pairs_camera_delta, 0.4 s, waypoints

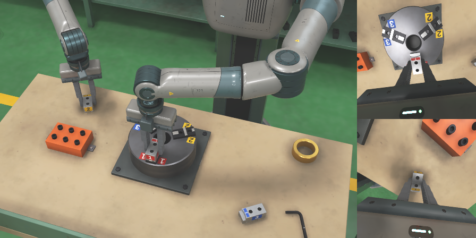R -315 -62 1559, 1 66 75, -99 13 -10, 32. L -71 84 1305, 1 67 74, 95 22 -21, 32. Base. Camera 1137, -1 -67 -75

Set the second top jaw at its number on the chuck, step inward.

R: position x=+0 y=-5 z=-7 rotation rx=+0.0 ry=+0.1 rz=-0.1 grip=-32 | L: position x=+0 y=-3 z=-4 rotation rx=+0.0 ry=+0.0 rz=+0.1 grip=+12 | base forward=+0 left=+0 turn_left=+0.0
